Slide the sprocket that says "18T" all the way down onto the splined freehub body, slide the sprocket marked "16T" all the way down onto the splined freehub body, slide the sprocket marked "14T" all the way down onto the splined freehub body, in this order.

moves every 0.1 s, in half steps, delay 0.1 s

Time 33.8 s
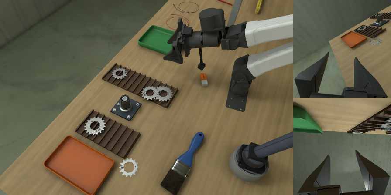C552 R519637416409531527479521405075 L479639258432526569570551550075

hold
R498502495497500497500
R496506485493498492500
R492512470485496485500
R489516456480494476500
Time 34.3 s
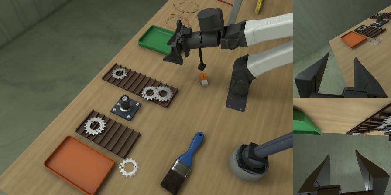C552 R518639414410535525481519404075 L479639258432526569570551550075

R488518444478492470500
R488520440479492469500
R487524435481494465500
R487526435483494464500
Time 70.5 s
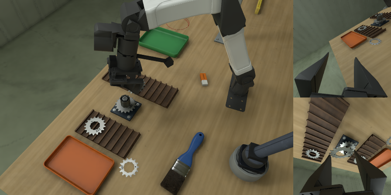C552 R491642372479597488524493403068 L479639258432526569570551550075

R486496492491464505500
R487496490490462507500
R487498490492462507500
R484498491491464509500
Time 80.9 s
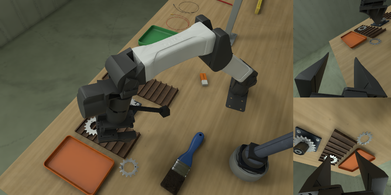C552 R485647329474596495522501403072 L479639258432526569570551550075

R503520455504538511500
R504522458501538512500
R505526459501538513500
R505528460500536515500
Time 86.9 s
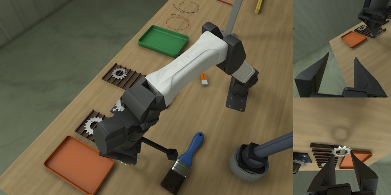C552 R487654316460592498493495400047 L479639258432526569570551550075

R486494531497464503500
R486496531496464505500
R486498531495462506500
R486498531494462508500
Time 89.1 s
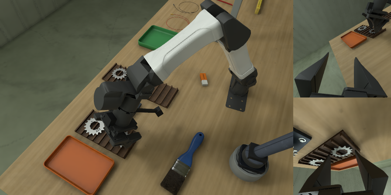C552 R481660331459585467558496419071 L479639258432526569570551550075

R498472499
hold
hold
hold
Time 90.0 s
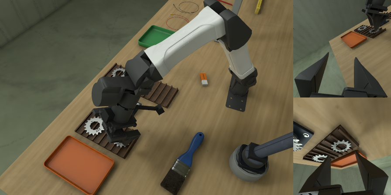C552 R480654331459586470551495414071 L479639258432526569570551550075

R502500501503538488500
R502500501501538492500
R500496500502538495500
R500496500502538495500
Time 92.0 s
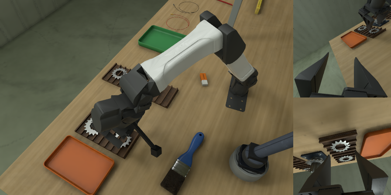C552 R481655331456588518451493413071 L479639258432526569570551550075

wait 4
R502514501503500499500
R503520503
R502524505504500500500
R502524501
R498520504503500499500
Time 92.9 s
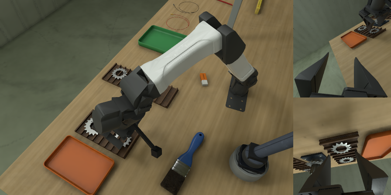C552 R481658331456588519452495413071 L479639258432526569570551550075

R499520502
R503518499
R501516503
R501514503
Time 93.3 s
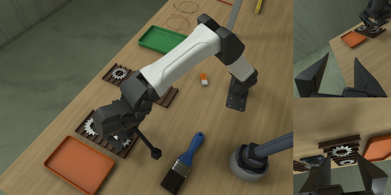C552 R481660332456588520451495413071 L479639258432526569570551550075

hold
hold
hold
R500508500503500499492
hold
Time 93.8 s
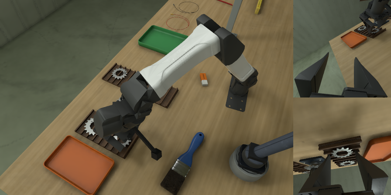C552 R481661332456588520451495413071 L479639258432526569570551550075

hold
R499502502500500500492
hold
R501504498500498500492
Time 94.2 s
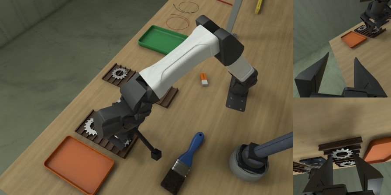C552 R481662332456588520451496413060 L479639258432526569570551550075

hold
hold
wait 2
R498482504498496499500
R499462508497492497500
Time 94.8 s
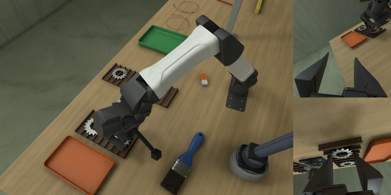C552 R481662332456588520452496413060 L479639258432526569570551550075

R498452514497482492500
R496450518498472490500
R496454523498466490500
R498460523498464490500
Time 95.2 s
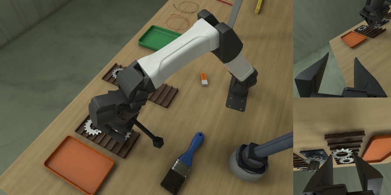C552 R481655335460591514464498407060 L479639258432526569570551550075

R499466526498464490500
R499468526498462490500
R498470528497462492500
R498470528495462496500
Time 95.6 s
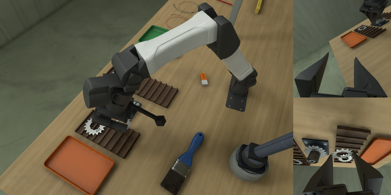C552 R481650341466594502492499400060 L479639258432526569570551550075

R502476529495462496500
R504480530495462496500
R504482530495462496500
R505482528495462498500
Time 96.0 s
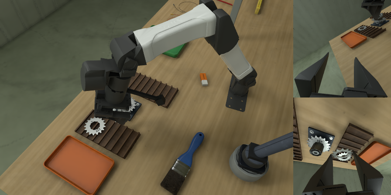C552 R481647347470595491518496402060 L479639258432526569570551550075

R503482528495462502500
R500480529493462506500
R500482529493462506500
R499484526492462507500
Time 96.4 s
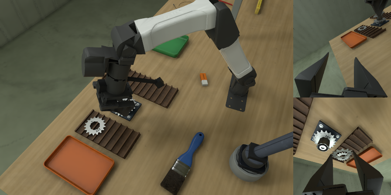C552 R482645352472594481540493408060 L479639258432526569570551550075

R499486526491462509500
R501486527491462509500
R499488526492462512500
R498488523492464514500
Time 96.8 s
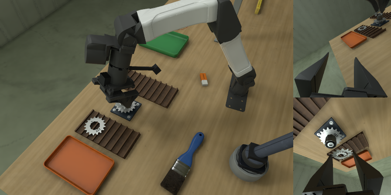C552 R482643357474592470562492422060 L479639258432526569570551550075

R500490524491464516500
R498492523491464516500
R499496522492466518500
R497498516492468518500
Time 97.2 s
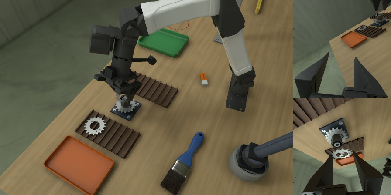C552 R482642362475587458580495440060 L479639258432526569570551550075

R500498511493476515500
R498498505495486511500
R499498502
R499498502498496504500
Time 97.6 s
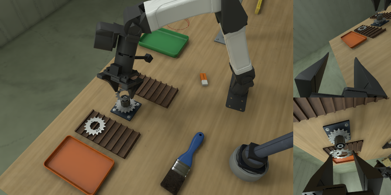C552 R482643364474584452588499452060 L479639258432526569570551550075

R499498502
R499498502
hold
hold
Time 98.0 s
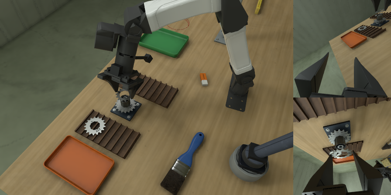C552 R482644364475584452588500453060 L479639258432526569570551550075

hold
R497514501497500501500
R497530503
R498532504498500499500
R497526501
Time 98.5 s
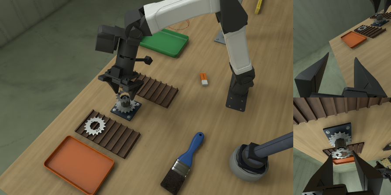C552 R482648365474583451588499453060 L479639258432526569570551550075

R498520499
R503518499
R504516502499500497500
R505516504500500496500
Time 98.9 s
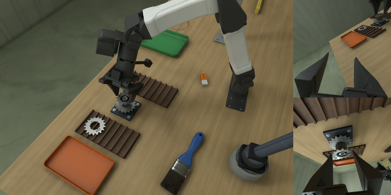C552 R481650365474583451588499452060 L479639258432526569570551550075

R506518501
R506518501
hold
R508520501501500494500
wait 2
R504518502504500495500
R503516499506498496500
R508512501509498495500
R514510502508500493500
R509514504502502495500
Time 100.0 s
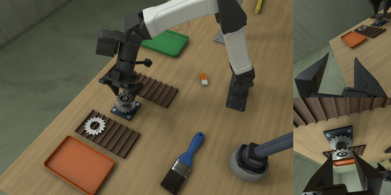C552 R482650364475584453588500453060 L479639258432526569570551550075

R502518505498504495500
R508516501496502494500
R515506500494500493500
R509504500499498497500
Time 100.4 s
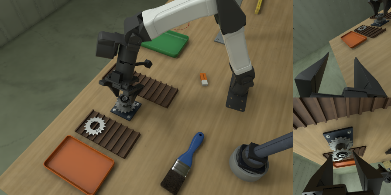C552 R482651365475584453588499452060 L479639258432526569570551550075

R503506497503498497500
R509506500507500494500
R517504501506502492500
R510506502502502496500
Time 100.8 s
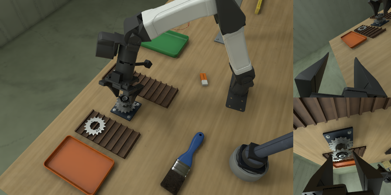C552 R482651364476585453588500453060 L479639258432526569570551550075

R503508503497502497500
R508504501495500496500
R515498500494500495500
R514498498497500497500
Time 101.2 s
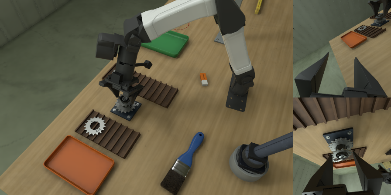C552 R482652365475585453588499453060 L479639258432526569570551550075

R512500497501500498500
R511500500
hold
R511500500
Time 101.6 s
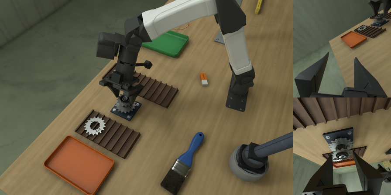C552 R482652364475584452588500453060 L479639258432526569570551550075

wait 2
R507506503
R505514504499500497500
R504520500
R505522498500502496500
R504522500500500496500
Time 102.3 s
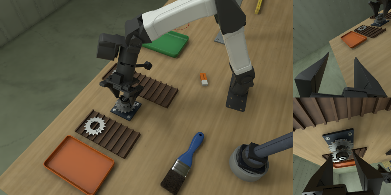C552 R482654364475584452588499453060 L479639258432526569570551550075

R503520503499500497500
R503518497
R503518497501502498500
R504514502501502498500
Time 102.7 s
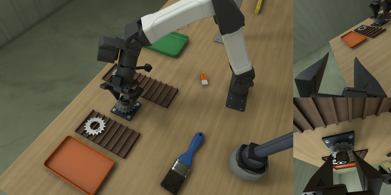C552 R482656364475584452588499453060 L479639258432526569570551550075

R504512502499500497500
R504514500499498497500
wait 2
R503510499498500499510
R501506498
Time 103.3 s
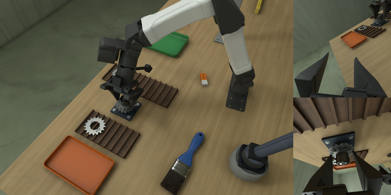C552 R482656365475584452588499453060 L479639258432526569570551550075

R499502497500498500500
R499498497
hold
R497498501
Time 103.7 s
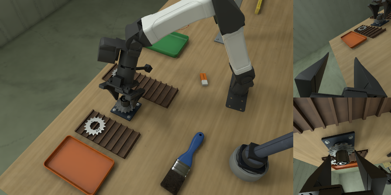C552 R482656364475584452588500453070 L479639258432526569570551550075

hold
hold
R498486499499500502500
R498470499
R499454497
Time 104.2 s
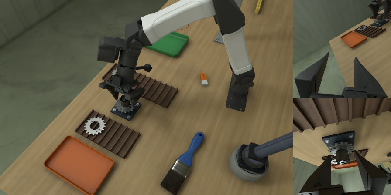C552 R481655364474584452588500453070 L479639258432526569570551550075

R501442503499500502503
R517434521498502504500
R537436541498506504500
R549444561498510505500
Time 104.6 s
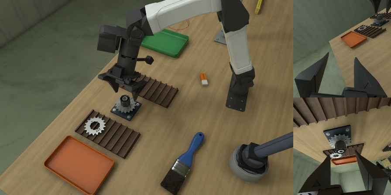C552 R484645367473583452588500452073 L479639258432526569570551550075

R556460567498510505500
R561472569499508506500
R560478566499508506500
R549484553498506504500
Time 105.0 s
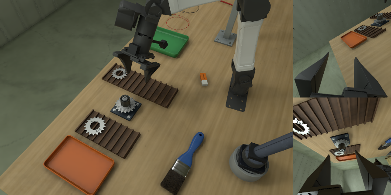C552 R494637381466582453584504446073 L479639258432526569570551550075

R535490535498504504500
R521494521499504502500
R515496511
hold
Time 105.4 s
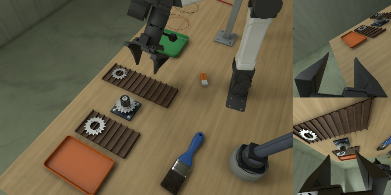C552 R500635387463581455582505443073 L479639258432526569570551550075

hold
hold
hold
hold
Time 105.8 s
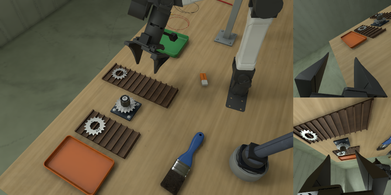C552 R500635388463581455582505443073 L479639258432526569570551550075

hold
hold
hold
hold
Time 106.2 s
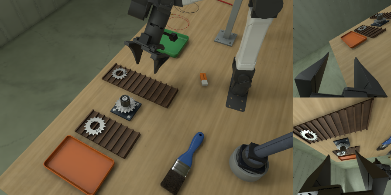C552 R500635388463581455582505443073 L479639258432526569570551550075

done
